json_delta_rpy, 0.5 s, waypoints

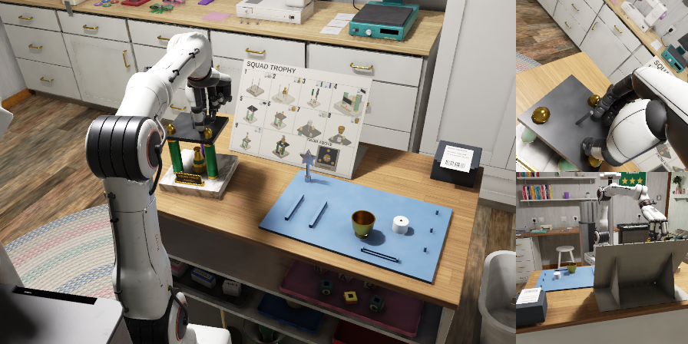R 667 64 980, -1 0 -100, 100 8 -1, 38, tips 28 34 178, 34 93 178, 9 93 178, -14 57 94, -30 55 84. Base. Camera -438 -347 1650, 78 19 -59, 20 -98 -5

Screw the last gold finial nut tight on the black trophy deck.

{"arm": {"position": {"x": -25.0, "y": -28.8, "z": -0.8}, "rotation": {"roll": 0.0, "pitch": -0.4, "yaw": 0.1}, "grip": 0.23, "thumb": {"thumb_x": -6.9, "thumb_y": 7.1, "thumb_z": -1.2}, "index": {"index_x": -0.3, "index_y": -0.5, "index_z": -0.2}, "ring": {"ring_x": 0.0, "ring_y": 0.0, "ring_z": -0.1}, "little": {"little_x": -0.3, "little_y": 0.1, "little_z": -0.2}}, "base": {"forward": 0.3, "left": -0.1, "turn_left": 0.0}}
